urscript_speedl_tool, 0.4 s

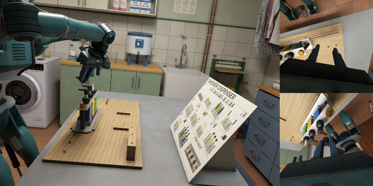R -211 199 892, -40 87 27, -57 -1 -82, 19. L -227 243 1221, 0 100 0, 44 0 90, 44. Base. Camera 426, 3 26 97, 99 -10 0

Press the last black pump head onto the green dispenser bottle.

speedl(in_tool([-0.106, -0.216, 0.068, -0.22, -0.01, -0.41]), a=5) # right
rq_move(255) # right
speedl(in_tool([0.000, 0.000, 0.000, 0.00, 0.00, 0.00]), a=5) # left
rq_move(153) # left
set_base([0.000, 0.000, 0.000])
